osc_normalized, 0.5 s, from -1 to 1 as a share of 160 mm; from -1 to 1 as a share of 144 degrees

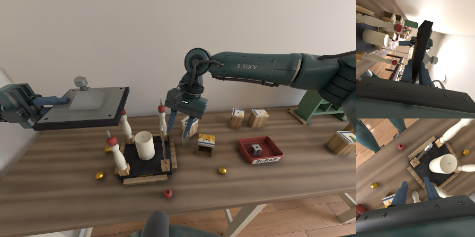R 437 -49 147, -16 27 -95, 43 88 18, 41. L 463 245 249, -1 -100 -1, 0 -1 100, 16. Base. Head -7 39. Camera 115 -10 459, 77 -9 -63, -12 -99 0

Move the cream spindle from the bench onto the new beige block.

[0.356, -0.202, 0.004, -0.077, -0.084, 0.183, 0.26, 0.000, 0.000, 0.000, 0.000, 0.000, 0.000, 0.79, 0.000, 0.000, 0.000, 0.000, 0.000]
